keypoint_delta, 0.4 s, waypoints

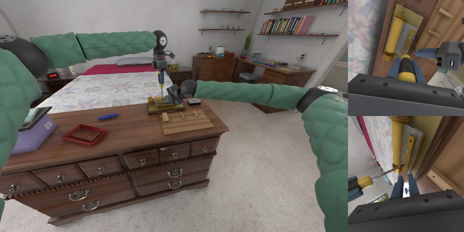R -52 348 658, -61 58 54, 43 82 -38, 14. L -79 243 707, 0 100 0, 39 0 -92, 29. Base. Head -6 35. Camera 461, 0 58 81, 100 0 0

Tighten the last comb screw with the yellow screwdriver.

R500500500 L501499501500501539500501461 B500500500
